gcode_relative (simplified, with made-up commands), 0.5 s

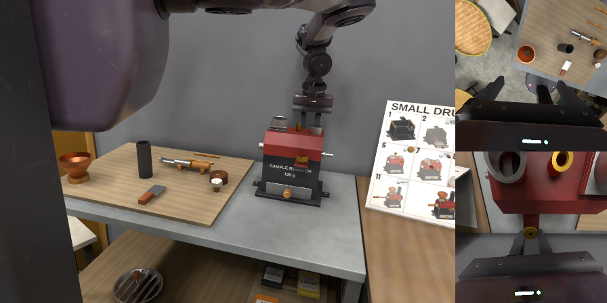R 594 -448 148, 3 0 -100, 15 99 0, 25. L 464 210 352, 0 0 -100, 0 -100 0, 110. Base. Camera -337 -254 439, 93 5 -36, 6 -100 2

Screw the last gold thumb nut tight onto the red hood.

T1 G91 G1 X-5.6 Y-0.2 Z0.0 A0.1 B1.1 C-8.7 S18.8
